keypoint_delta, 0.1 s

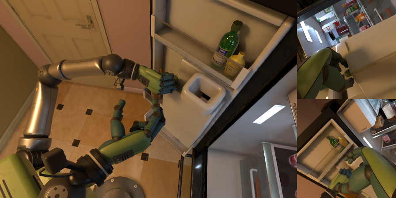R -32 341 188, 9 17 98, 100 -1 -9, 63, tips 15 8 125, 24 85 125, 7 85 125, -10 40 66, -21 40 59. L 81 485 370, 88 27 40, -42 0 91, 18, tips 15 -24 124, 15 -70 126, 6 -44 73, -10 -40 66, -21 -39 59. Camera 1901, -2 86 52, 100 2 0

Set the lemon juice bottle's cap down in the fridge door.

R500500500504500499495500500t500501500i500500500m500500500r500500500l500500500 L486495494502500496498500504t500500500i500501500m500500501r500500500l500500500
